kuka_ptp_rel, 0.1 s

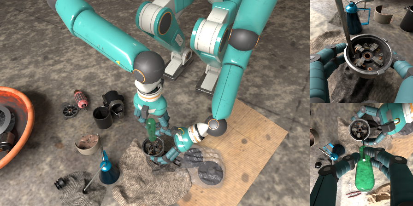R joints 111 21 -81 78 64 -81 -19, 519 89 257, 1 -2 -100, -23 97 -3, 11, tips 0 -10 146, 12 13 146, -12 23 147. L joints 43 -3 24 67 71 -51 -21, 505 84 79, 56 -68 -48, -78 -63 -2, 72, tips 0 57 145, 12 -33 146, -12 -33 146. Torso joints 18. Camera 828 325 846, -51 -36 -78, -54 84 -4

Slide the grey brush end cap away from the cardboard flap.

R: GRIP(0.0)
L: GRIP(57.7)
